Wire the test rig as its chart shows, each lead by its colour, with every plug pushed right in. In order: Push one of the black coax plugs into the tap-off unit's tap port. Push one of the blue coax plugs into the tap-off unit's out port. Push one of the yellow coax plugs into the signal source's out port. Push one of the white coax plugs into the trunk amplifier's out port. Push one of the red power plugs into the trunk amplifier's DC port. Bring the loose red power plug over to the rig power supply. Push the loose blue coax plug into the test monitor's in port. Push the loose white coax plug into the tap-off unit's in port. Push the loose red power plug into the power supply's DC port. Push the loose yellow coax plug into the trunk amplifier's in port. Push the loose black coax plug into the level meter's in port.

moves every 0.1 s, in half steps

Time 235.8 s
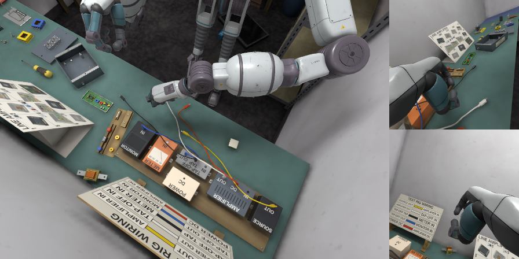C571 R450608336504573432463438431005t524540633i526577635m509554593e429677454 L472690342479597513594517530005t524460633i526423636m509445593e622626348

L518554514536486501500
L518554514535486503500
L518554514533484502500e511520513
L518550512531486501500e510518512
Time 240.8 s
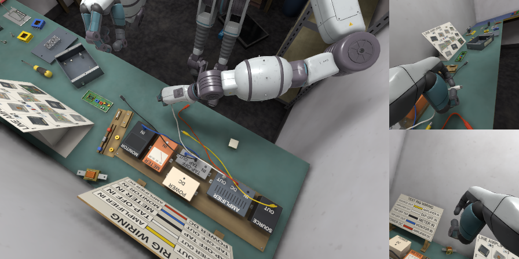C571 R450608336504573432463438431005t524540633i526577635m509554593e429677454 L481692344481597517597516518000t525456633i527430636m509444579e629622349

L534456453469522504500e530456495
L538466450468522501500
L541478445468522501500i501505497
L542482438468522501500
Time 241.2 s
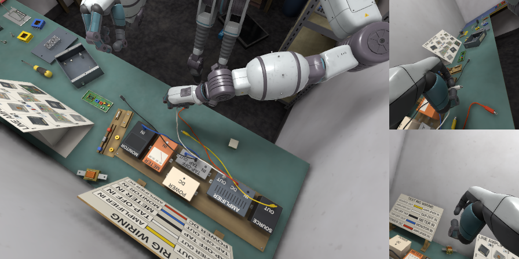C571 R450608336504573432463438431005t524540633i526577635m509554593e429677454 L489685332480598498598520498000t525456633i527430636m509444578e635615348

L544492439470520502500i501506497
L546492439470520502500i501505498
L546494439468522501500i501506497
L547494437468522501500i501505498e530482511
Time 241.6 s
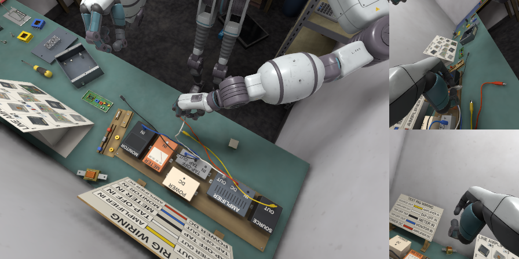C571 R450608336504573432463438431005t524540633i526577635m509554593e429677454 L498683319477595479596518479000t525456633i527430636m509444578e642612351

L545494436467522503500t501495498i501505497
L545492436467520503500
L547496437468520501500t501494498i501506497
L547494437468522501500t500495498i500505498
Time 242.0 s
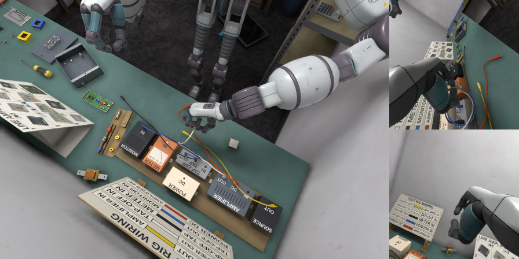C571 R450608336504573432463438431005t524540633i526577635m509554593e429677454 L507681306471588462591513461000t525456633i528430635m509444578e647610354

L547498437468522501500t501494497i501505497
L545502438468520501500e519506515
L539508435468520501500e512510511
L531512433470520502500t500495498e504520509
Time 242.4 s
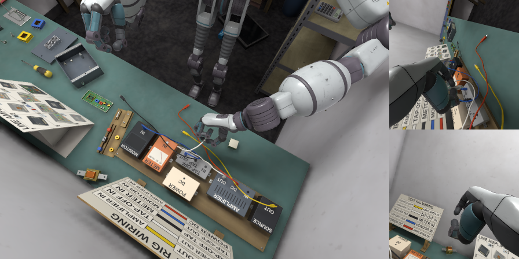C571 R450608336504573432464438431005t524540633i526577635m509554593e429677454 L516681292464578448584504446000t525456633i528430635m509444578e651612357

L525526436472518501500e494530506
L520530436472516501500e488534505
L515530442475516500500e485532503
L513528450479514500500e484530500
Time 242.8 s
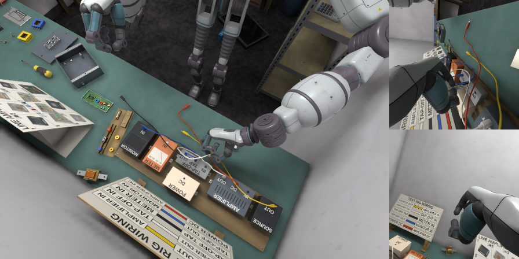C571 R450608336504573432463438431005t524540633i526577635m509554593e429677454 L520686279456567440577494436000t525456633i528430635m509444578e649618358

L507520465484510500500t501494497e488522501
L506512476488504501500t501495498e493514501
L502504488e497506501
Le497502501
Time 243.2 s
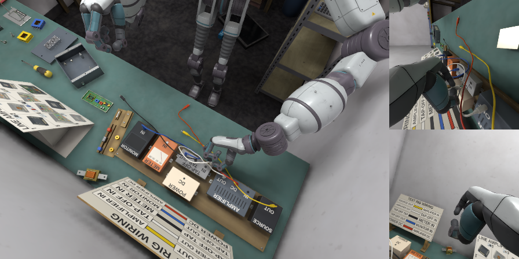C571 R450608336504573432464438431005t524540633i526577635m509554593e429677454 L521689273452562437574489433000t525456633i528430635m509444578e647622358

L499502502500500500500
hold
hold
L500500500
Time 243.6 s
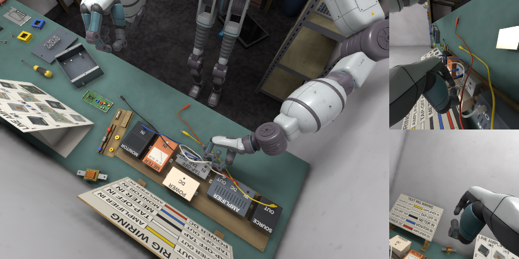C571 R450608336504573432463438431005t524540633i526577635m509554593e429677454 L521689274452562437573489433000t525456633i528430635m509444579e647622358

hold
hold
hold
L507502504502500501500
L517504507505500503500
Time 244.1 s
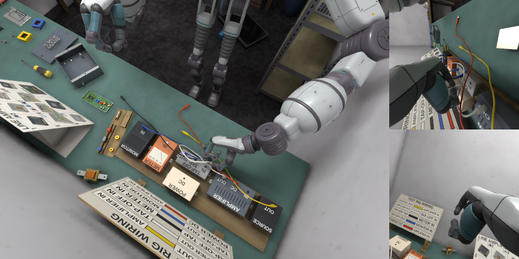C571 R450608336504573432463438431005t524540633i526577635m509554593e429677454 L521689274452562438574489433000t525456633i528430635m509444579e647622358

L527508510507500504500
L531512510507498504500
L523524508507498499500
L512530504507500495500
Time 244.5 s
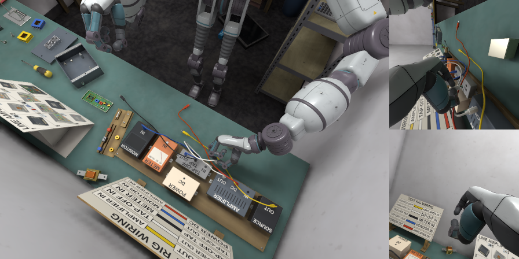C571 R450608336504573432464438431005t524540633i526577635m509554593e429677454 L526691276452564440574493433000t525456633i528430635m509444578e651623361

L496532500504500493500
L489526494501500494500e482498486
L480516494500500496500e479498484
L475508491
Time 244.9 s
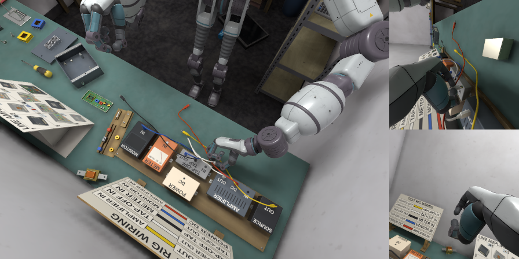C571 R450608336504573432463438431005t524540633i526577635m509554593e429677454 L525697275454567442574492433000t525456633i528430635m509444579e647624359

L474504493
L479502493
L479500493
L479498493
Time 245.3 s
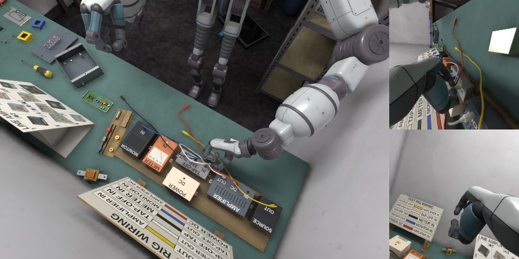C571 R450608336504573432463438431005t524540633i526577635m509554593e429677454 L520697274454567442574492433000t525456633i528430635m509444578e643625357

L483500493
L488498496
L494500499
hold
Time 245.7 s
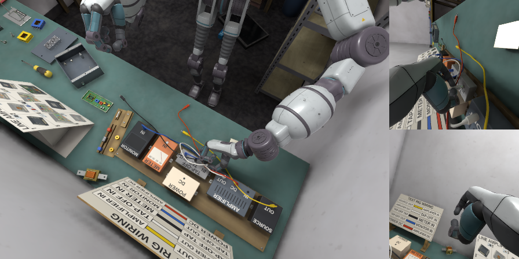C571 R450608336504573432463438431005t524540633i526577635m509554593e429677454 L517697273455567442574492433000t525456633i528430635m509444579e641626356

hold
L496504498
L493508496
L489510494
L489510494
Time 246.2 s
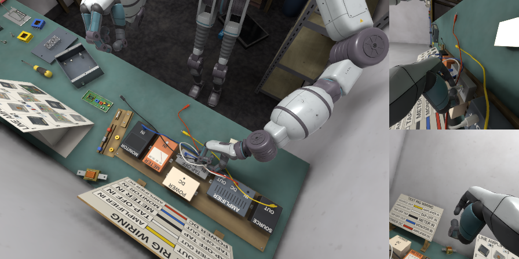C571 R450608336504573432463438431005t524540633i526577635m509554593e429677454 L516699272454567442574492433000t525456633i528430635m509444578e639627355

L489508494
L490508497501500503500
L492506498499500506500
L494508499498498508500t500493497i501507497
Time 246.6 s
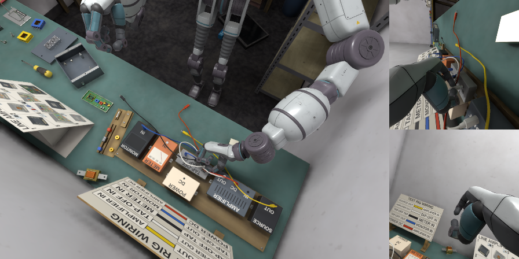C571 R450608336504573432464438431005t524540633i526577635m509554593e429677454 L515700272453566442574493433000t525456633i528430635m509444578e638629356

L496508500495498513500t500492496i501508496
L497510501491500520500t500490496i501509496
L502512501489500526500t501489495i502510495
L504512502489498530500t501488494i502511494
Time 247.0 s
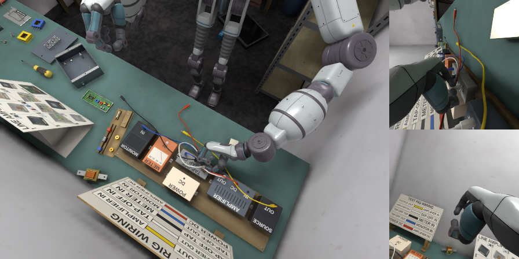C571 R450608336504573432464438431005t524540633i526577635m509554593e429677454 L514700272445557439574500433000t524456633i527431635m509444579e639636360

L506512501489498530500t502487494i502512493
L510512503489498528500e498578555
L508510502490498524500e492574553
L508512502490498522500e488566548
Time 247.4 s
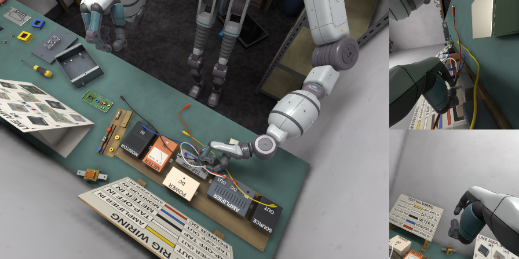C571 R450608336504573432463438431005t524540633i526577635m509554593e429677454 L515700272436541435574509433000t523455633i527431635m509444578e639650370

L508512502492500519500e487554538
L508512502496500512500e488542532
L506512501503500499500e493518512
L503510499508500484500e501492494
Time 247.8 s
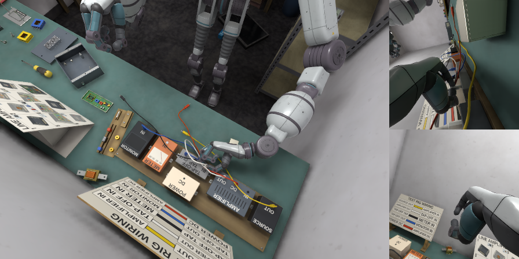C571 R450608336504573432463438431005t524540633i526577635m509554593e429677454 L516700273433535434573514433000t523455633i527430636m509444579e637657376

L501508498512500477500
L501508498512500477500
L503508499510500485500
hold
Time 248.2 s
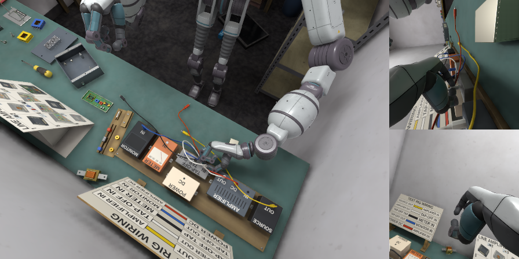C571 R450608336504573432463438431005t524540633i526577635m509554593e429677454 L516700272439548437574509434000t522455633i527430636m509444579e639651371

hold
hold
L505506498
L507504499
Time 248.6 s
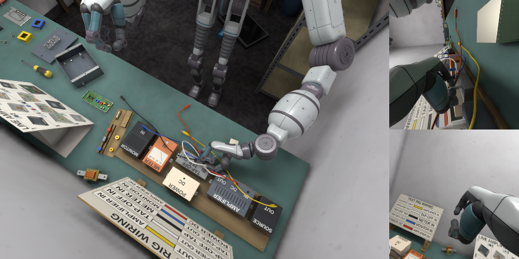C571 R450608336504573432463438431005t524540633i526577635m509554593e429677454 L516700272439548438574509434000t522455633i527430636m509444579e639651370

L510504498
L512504499
L508504502
L503506506
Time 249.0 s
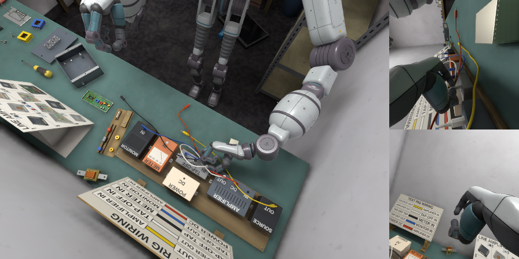C571 R450608336504573432463438431005t524540633i526577635m509554593e429677454 L517700272439549438574509434000t523455633i527430636m509444579e639651371

L498506504
L493506501
L493506496
L497506494
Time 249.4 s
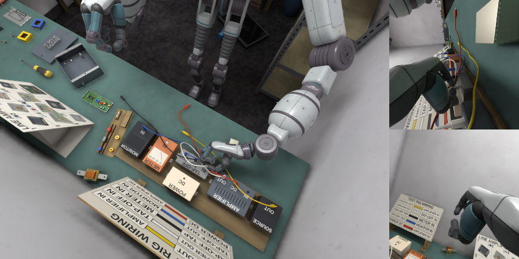C571 R450608336504573432464438431005t524540633i526577635m509554593e429677454 L517700272439549438575509434000t523455633i527430636m509444579e639651371

L501506498
L505508503
hold
hold
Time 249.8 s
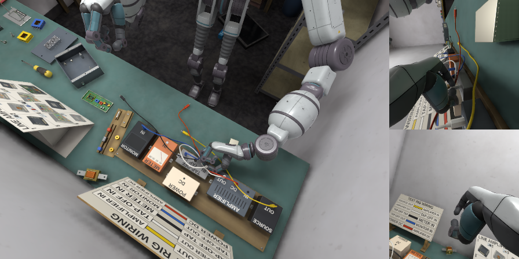C571 R450608336504573432463438431005t524540633i526577635m509554593e429677454 L517701272439549438575509434000t523455633i527430636m509444579e639651371

hold
hold
L501506503
L498504504t502489495i502512494
L495504504t502490495i502511494
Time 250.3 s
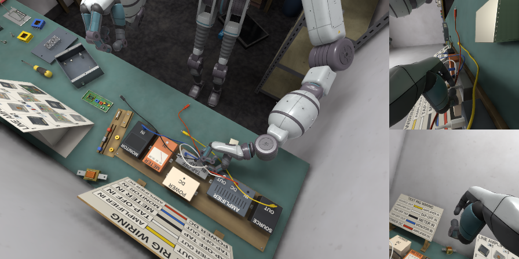C571 R450608336504573432463438431005t524540633i526577635m509554593e429677454 L517701272439549438575509434000t523455633i527430636m509444579e639651371

L495504504
L495504504
Lt502490496
hold
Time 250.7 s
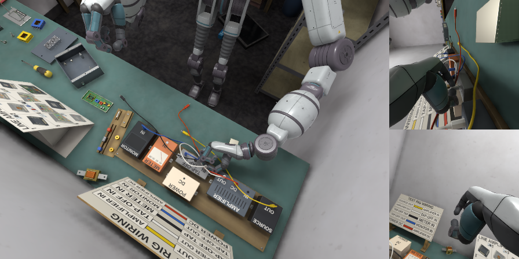C571 R450608336504573432464438431005t524540633i526577635m509554593e429677454 L516701272439549438575508434000t523455633i527430636m509444579e639651371

L498506504500500500500i502510495
Lt503490496
Lt503486493i503514492
L499510502t503484492i503515491
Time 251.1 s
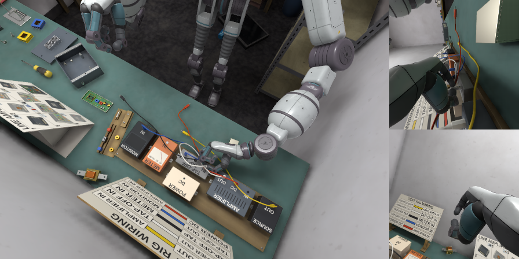C571 R450608336504573432463438431005t524540633i526577635m509554593e429677454 L516701272439549437575508434000t523455633i528431636m509444579e639651371

L499514502
L499518502t504484492
L501518503i500516490
L502520501t505484492e500500500
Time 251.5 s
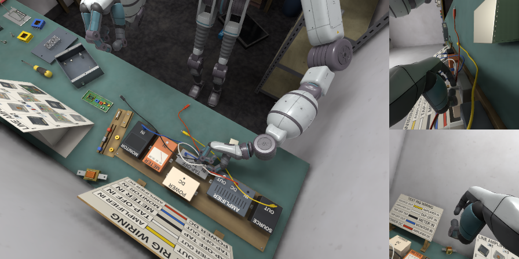C571 R450608336504573432463438431005t524540633i526577635m509554593e429677454 L516702273439548437575509434000t521455633i530431636m509444579e638652371

L502522501e500502500
L502522501
L502524501
hold
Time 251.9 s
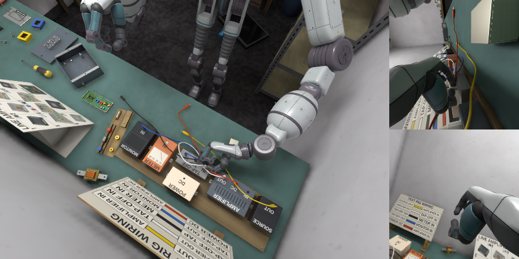C571 R450608337504573432463438431005t524540633i526577635m509554593e429677454 L516702273439548437575509434000t519454633i530431636m509444579e638652371

L502518501
L502514501
L502512501
hold
hold
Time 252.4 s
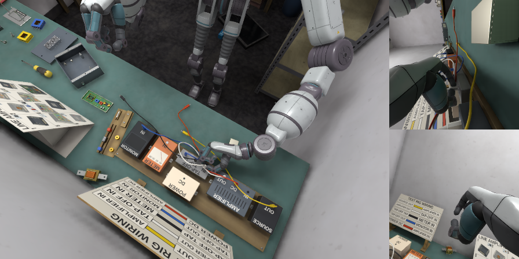C571 R450608336504573432463438431005t524540633i526577635m509554593e429677454 L516702273439549437575509434000t519454633i530431636m509444579e638652371

L504508502t507486493i500515491
L505506503t507488495i500513493
Lt506489495i499511493
Lt506490496i499510494
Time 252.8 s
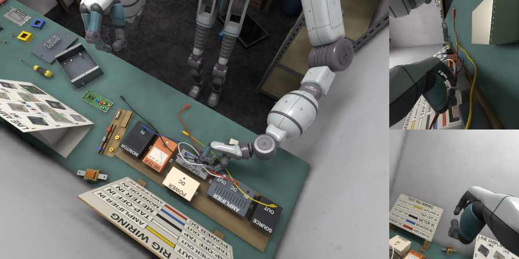C571 R450608336504573432463438431005t524540633i526577635m509554593e429677454 L516702273439549437575509434000t519454633i530431637m509444579e639652371

Lt506491496
hold
Lt505492497i500509495
hold
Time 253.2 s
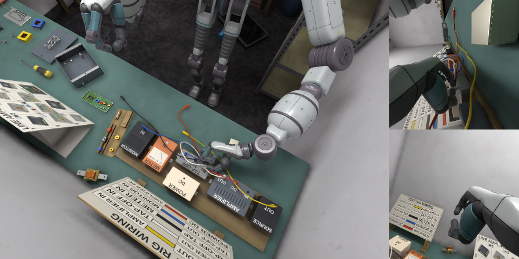C571 R450608336504573432463438431005t524540633i526577635m509554593e429677454 L517702273439548437575509434000t520455633i529431637m509444579e639651371

hold
L502504501
Lt505495497i501505496m500501503
L500500500t504502499i500497498m500502509
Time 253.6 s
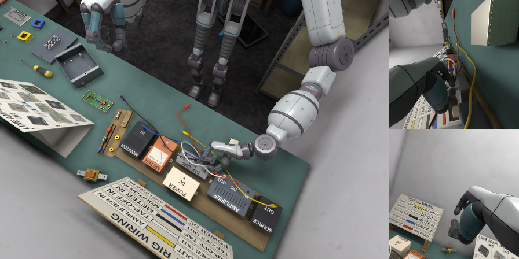C571 R450608336504573432463438431005t524540633i526577635m509554593e429677454 L517702273439549437575508434000t521455633i527430637m509444579e639651371

L500496500t503506500i499492498m500500510
L498488499t502506501i499492500m500502510
L497482496t501505500i499493500m500500503
L494484494i499495501m500500503
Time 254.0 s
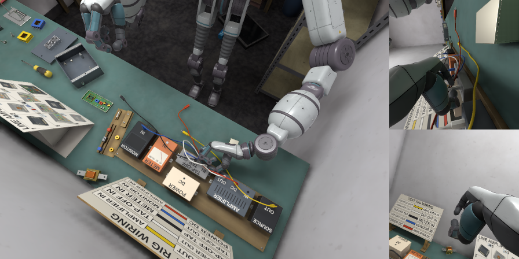C571 R450608336504573432464438431005t524540633i526577635m509554593e429677454 L517700272439549437575508434006t524461634i526423635m509446591e639651370

L495488493m500499502
Lt499500500m500500503
Lt500499500
Li500501500
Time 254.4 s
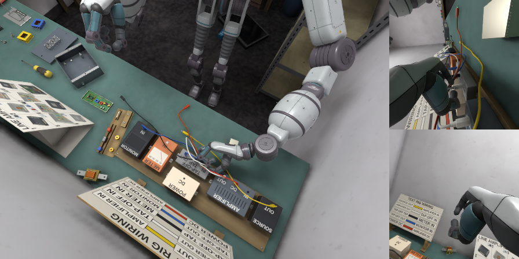C571 R450608336504573432463438431005t524540633i526577635m509554593e429677454 L516698271439549438575508434008t524462633i526420635m509446593e639650370

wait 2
Li500501500
hold
Lt500501500i500501500
Lt500497500i501504500
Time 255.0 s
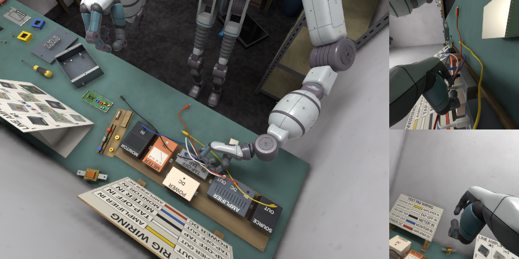C571 R450608336504573432463438431005t524540633i526577635m509554593e429677454 L516698271439549438575508434007t524461633i526422635m509446593e639650370

Li501505500
Lt500496500i501505500
Lt500497500i500505500
Lt500497500i500505500
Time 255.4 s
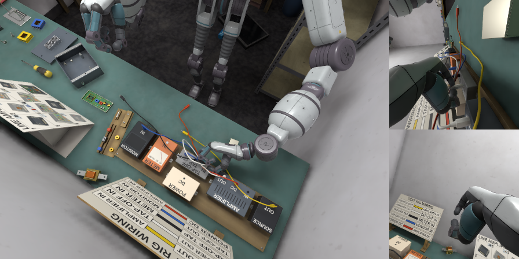C571 R450608336504573432463438431005t524540633i526577635m509554593e429677454 L516698271439549438575508434001t524457633i527427635m509446593e639650370

Lt500497500i500502500
Lt500500499i500502499
Lt500495497i501507496m500500497
Lt500497499i501505498m500500496
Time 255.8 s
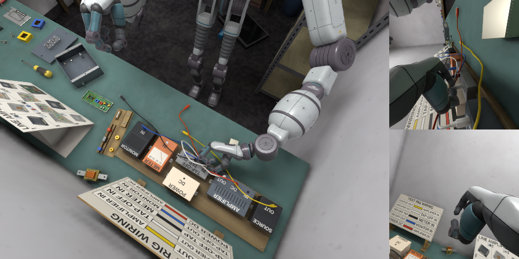C571 R450608336504573432463438431005t524540633i526577635m509554593e429677454 L516698271439549437575508434000t524456633i527429635m509446593e639650370

hold
Lm500500498
hold
L500506500t501497499m500500499
L500510500
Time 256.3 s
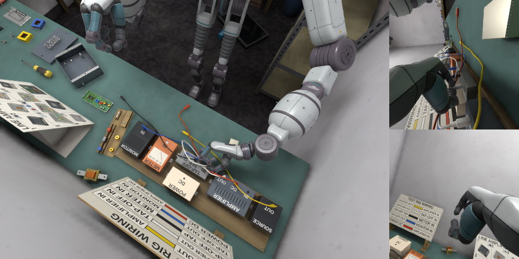C571 R450608336504573432463438431005t524540633i526577635m509554593e429677454 L516698272439549437575508434000t523455633i527430635m509446589e639650370

L500514500
L500518500
L500520500
L500524500
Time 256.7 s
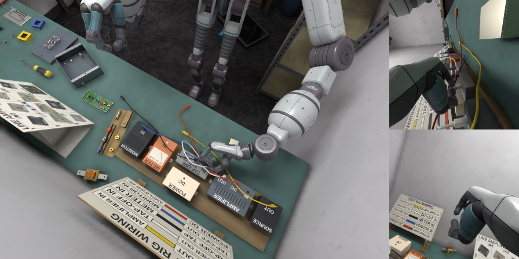C571 R450608336504573432463438431005t524540633i526577635m509554593e429677454 L516699271439549437575508434000t521456632i527430635m509446588e638651370

L498524499
L497524501
L497520501
L498516499e496502500
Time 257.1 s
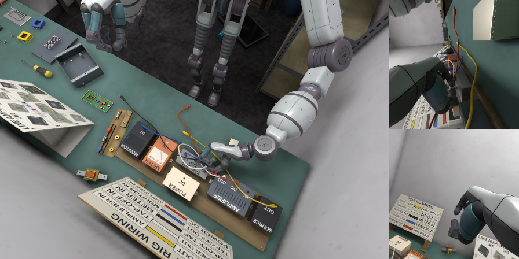C571 R450608336504573432463438431005t524540633i526577635m509554593e429677454 L516702272439549437575508434000t522456633i527430635m509446588e637652370

L498518499t502495498i501505498m500500499
hold
L496504498
L496494498t502494498i501506497m500500498
